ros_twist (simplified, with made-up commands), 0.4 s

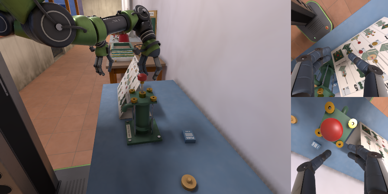R 525 45 1016, -1 -1 -100, -57 82 0, 41, tips 0 -30 146, 12 28 146, -12 28 147. L 320 251 975, 0 0 -100, 66 75 0, 44, tips 0 31 145, 12 -30 147, -12 -30 146. Base. Camera 378 -580 1259, 18 86 -49, 98 -20 1

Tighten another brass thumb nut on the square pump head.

right_twist: {linear: {x: 0.003, y: 0.004, z: -0.077}, angular: {x: 0.01, y: -0.01, z: 1.34}}
right_gripper: {position: 0.041}
right_thumb: {thumb_x: 0.000, thumb_y: 0.000, thumb_z: 0.000}
right_index: {index_x: 0.000, index_y: 0.000, index_z: 0.000}
right_middle: {middle_x: 0.000, middle_y: 0.000, middle_z: 0.000}
left_twist: {linear: {x: -0.002, y: -0.001, z: 0.001}, angular: {x: 0.00, y: 0.00, z: 0.00}}
left_gripper: {position: 0.044}
left_thumb: {thumb_x: 0.000, thumb_y: 0.000, thumb_z: 0.000}
left_index: {index_x: 0.000, index_y: 0.000, index_z: 0.000}
left_middle: {middle_x: 0.000, middle_y: 0.000, middle_z: 0.000}
cmd_vel: {linear: {x: 0.000, y: 0.000}, angular: {z: 0.000}}
